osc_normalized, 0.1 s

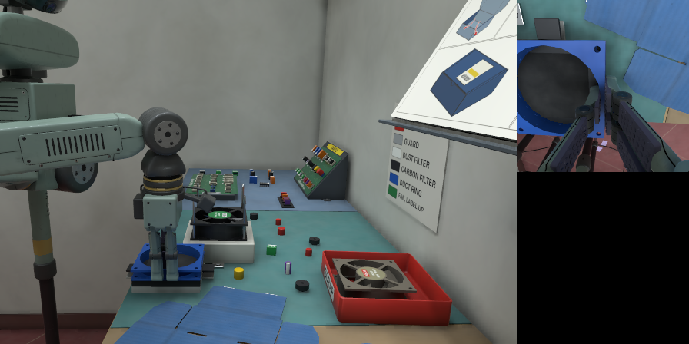R 481 -220 48, 0 7 -100, 1 -100 -7, 3. Base. Camera 592 -880 366, 7 98 -21, 100 -6 3

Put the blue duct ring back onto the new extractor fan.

[0.000, 0.000, 0.068, 0.000, 0.000, 0.000, 1.00, 0.000, 0.000, 0.000]
